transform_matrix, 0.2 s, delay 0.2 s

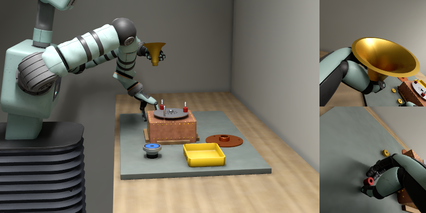R 457 68 871, 0 0 -100, 94 -34 0, 21, tips 13 23 104, 20 56 105, 5 56 105. L 498 304 1078, 0 -95 -31, -100 0 0, 28, tips 13 -19 104, 20 -58 106, 6 -59 105. Base. Camera 349 -1661 1363, 8 97 -25, 100 -9 -1
right matrix: 0.342 0.940 -0.002 0.457 0.940 -0.342 0.002 0.068 0.001 -0.003 -1.000 0.871; gripper: 0.021; thumb: 0.013 0.023 0.104; index: 0.020 0.056 0.105; middle: 0.005 0.056 0.105
left matrix: -0.003 -1.000 0.002 0.498 -0.308 -0.001 -0.951 0.304 0.951 -0.004 -0.308 1.078; gripper: 0.028; thumb: 0.013 -0.019 0.104; index: 0.020 -0.058 0.106; middle: 0.006 -0.059 0.105
base: 0.000 0.000 0.000

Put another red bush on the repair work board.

right matrix: 0.342 0.940 -0.002 0.457 0.940 -0.342 0.003 0.068 0.002 -0.003 -1.000 0.879; gripper: 0.026; thumb: 0.013 0.020 0.104; index: 0.020 0.059 0.105; middle: 0.005 0.059 0.105
left matrix: -0.003 -1.000 0.002 0.498 -0.310 -0.001 -0.951 0.304 0.951 -0.003 -0.310 1.078; gripper: 0.013; thumb: 0.014 -0.032 0.101; index: 0.019 -0.052 0.104; middle: 0.005 -0.054 0.103
